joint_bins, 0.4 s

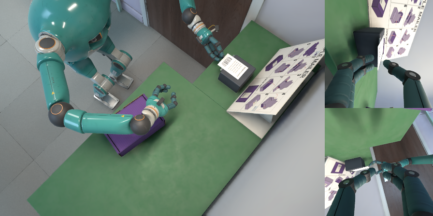R joints 122 70 -78 70 -27 71 33, 625 -117 145, -2 85 -53, -97 10 21, 15, tips 0 -16 145, 12 17 146, -12 16 146. L joints 74 69 -37 110 -163 36 60, 712 176 81, 91 -37 -17, 16 -6 98, 20, tips 0 18 145, 12 -19 146, -12 -18 146. Torso joints 300. Base. Camera 855 -463 1159, -20 25 -95, 85 53 -4

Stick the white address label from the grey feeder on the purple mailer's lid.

129 128 128 128 128 128 128 22 128 131 127 128 126 127 128 125 127 130 117 133 115 135 126 112 29 128 124 127 128 132 127 128 130 127 127 128 128 128
